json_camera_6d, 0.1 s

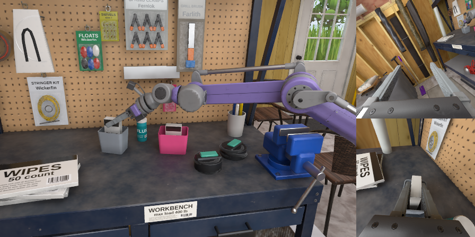R -245 15 993, -84 42 35, 21 -34 92, 27. L 630 132 243, -100 5 -1, -1 6 100, 80. Camera 483, 2 -94 -35
{"right": {"position": [-0.245, 0.015, 0.993], "rotation": [-0.502, -0.842, -0.199, 0.211, -0.342, 0.916], "gripper": 0.027}, "left": {"position": [0.630, 0.132, 0.243], "rotation": [-0.055, -0.997, 0.055, -0.009, 0.055, 0.998], "gripper": 0.080}}

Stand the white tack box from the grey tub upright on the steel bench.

{"right": {"position": [-0.245, 0.015, 0.993], "rotation": [-0.502, -0.842, -0.198, 0.211, -0.342, 0.916], "gripper": 0.024}, "left": {"position": [0.630, 0.132, 0.243], "rotation": [-0.055, -0.997, 0.055, -0.009, 0.055, 0.998], "gripper": 0.080}}
